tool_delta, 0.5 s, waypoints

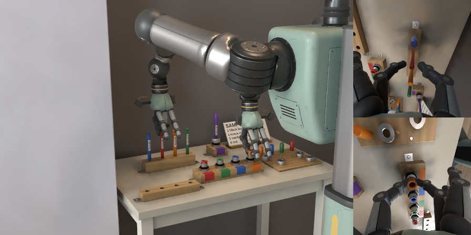R 253 575 1615, 2 100 -10, 41 -10 -90, 11, tips 0 -16 144, 23 81 144, 0 13 146, -23 77 145. L -62 510 1638, 2 100 -4, -41 5 91, 24, tips 0 22 145, 23 -102 129, 0 -20 147, -23 -102 129. Base. Camera 647, 0 27 96, 100 2 0

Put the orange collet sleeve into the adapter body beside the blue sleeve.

R500500501500501500489t500501500i500500500m500499500r500501500 L500500500500500500491t500495500i500499500m500505500r500500500 B501500499
